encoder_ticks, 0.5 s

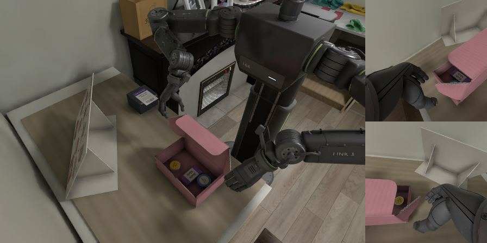R joints 75 64 -88 136 52 -73 115, 425 -156 209, -5 46 -88, 85 -45 -28, 56, tips 13 5 105, 18 73 105, 3 74 105, -10 73 102, -22 74 92. L joints 104 65 -121 123 69 -40 65, 462 179 208, -18 -31 -93, -98 16 13, 45, tips 12 -11 104, 18 -68 105, 4 -69 105, -11 -69 102, -23 -71 91. Torso joints 771. Base. Camera 828 316 824, -47 -49 -73, -74 68 2
2904,2773,1048,3593,2635,1213,3357,56,13,5,105,18,73,105,3,74,105,-10,73,102,-22,74,92,3236,2782,676,3443,2831,1587,2791,45,12,-11,104,18,-68,105,4,-69,105,-11,-69,102,-23,-71,91,771,0,0,2048

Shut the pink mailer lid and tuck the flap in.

2904,2772,1048,3593,2635,1213,3357,55,13,5,105,18,73,105,3,74,105,-10,74,102,-23,76,92,3204,2783,722,3542,2690,1417,3209,51,12,-7,104,18,-72,105,4,-72,105,-11,-72,102,-23,-73,92,771,0,0,2048
